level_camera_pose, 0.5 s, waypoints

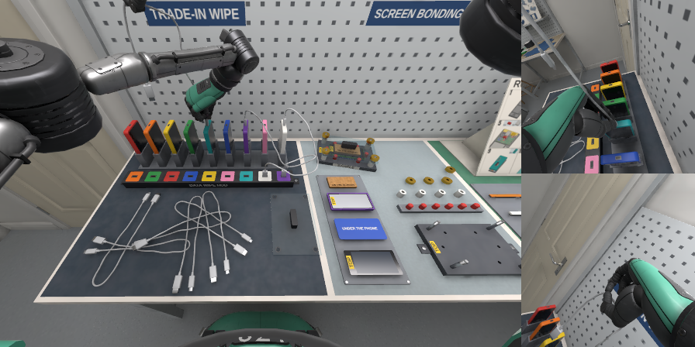R -230 45 440, -43 82 38, -61 -57 55, 0, tips 18 38 107, 19 51 108, 6 45 63, -10 43 56, -22 42 51. L -164 304 505, -10 95 31, 97 2 25, 0, tips 15 -39 125, 17 -51 125, 6 -44 67, -10 -42 59, -21 -41 53. Base. Head 0 43. Camera 488, 0 74 67, 100 0 0
R442511360457582538439443555000t500500500i500500500m500500500r500500500l500500500 L459576376490595531597502525000t500500500i500500500m500500500r500500500l500500500 B500500500 E500500

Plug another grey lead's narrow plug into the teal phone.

R442511361457582537439443555000t500507496i501494496 L459576376490595530597502524011t500510499i498484500m500500507r500501504l500501505
